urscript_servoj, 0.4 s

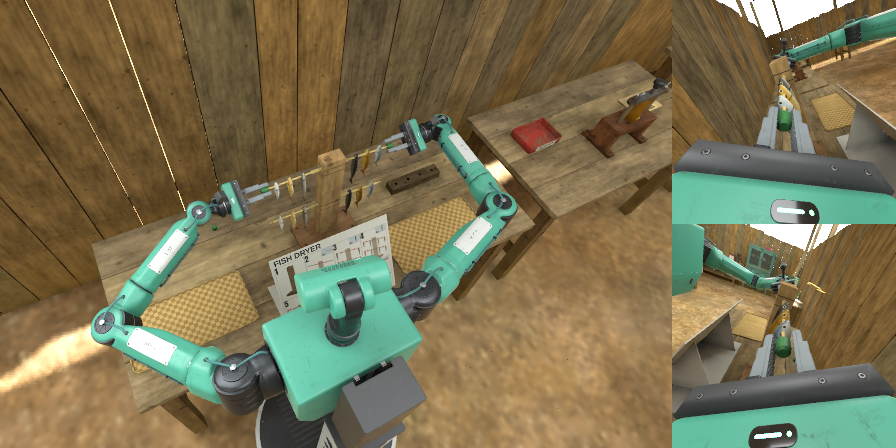R joints 90 74 -90 70 0 93 -120, 570 -469 384, 1 100 0, 87 -1 50, 23. L joints 71 38 -65 104 -38 32 -90, 573 -30 382, 0 -100 0, -87 0 -50, 17. Torso joints 589. Base. Camera -218 246 1481, 45 -31 -84, -47 -88 8
servoj([1.5694, 1.2999, -1.5711, 1.2301, -0.0055, 1.6304, -2.0973]) # right
rq_move(202) # right
servoj([1.2342, 0.6684, -1.1391, 1.8227, -0.6583, 0.5659, -1.5747]) # left
rq_move(216) # left
set_torso([0.589])
set_base([0.000, 0.000, 0.0000])

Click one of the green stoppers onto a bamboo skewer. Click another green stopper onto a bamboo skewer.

servoj([1.5589, 1.2877, -1.5568, 1.1321, -0.0092, 1.7168, -2.0953]) # right
servoj([1.2378, 0.6682, -1.1416, 1.8207, -0.6590, 0.5717, -1.5727]) # left
rq_move(255) # left
set_base([0.000, 0.000, -0.0003])
